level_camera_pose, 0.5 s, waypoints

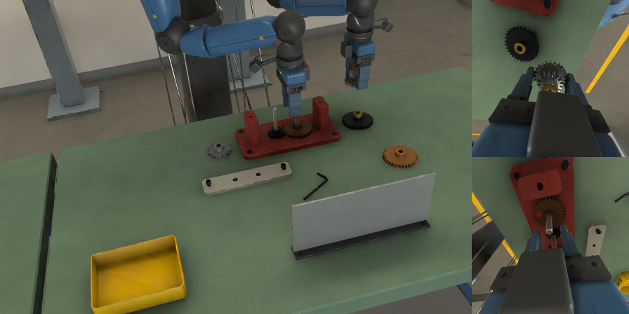R 78 712 1077, 0 100 0, 22 0 -98, 40. L 271 715 1199, -1 100 0, -24 0 97, 63. Base. Camera 807, -6 63 78, 100 10 0
R519678519500600500522500402040 L568679550499600500476500597063 B500500500

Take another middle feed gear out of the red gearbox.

R523691520500600500522500402040 L575696555500600500478500597053
